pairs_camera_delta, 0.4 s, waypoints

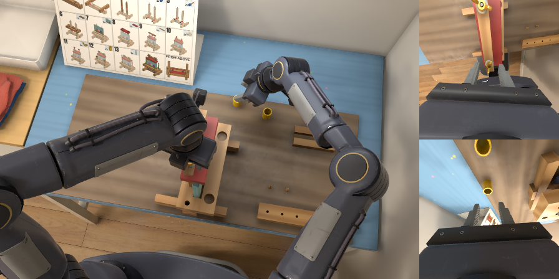R 93 -137 1181, -44 10 89, -42 85 -31, 42. L -44 44 895, 1 35 94, 92 37 -15, 42. Base. Camera 1166, -1 -35 -94

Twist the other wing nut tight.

R: position x=+0 y=+0 z=+0 | L: position x=+1 y=+0 z=+0 rotation rx=-1.0 ry=-16.9 rz=-45.6 | base forward=+0 left=+0 turn_left=+0.0
